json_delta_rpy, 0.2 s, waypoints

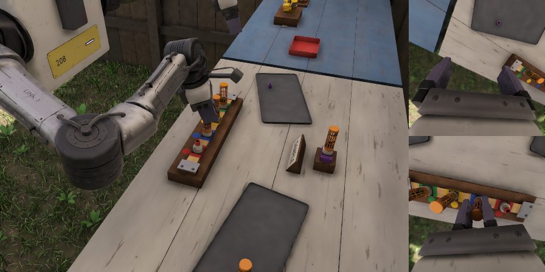R 476 -6 110, 31 12 -94, 37 -93 0, 22. L 420 372 204, 29 11 -95, 34 -94 -1, 94. Camera 728 -689 628, -28 72 -63, 93 36 0

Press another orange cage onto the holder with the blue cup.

{"right": {"position": {"x": -0.4, "y": 0.0, "z": 1.5}, "rotation": {"roll": -0.3, "pitch": 0.3, "yaw": -0.1}, "grip": 0.13}, "left": {"position": {"x": -0.9, "y": -0.1, "z": 0.6}}}
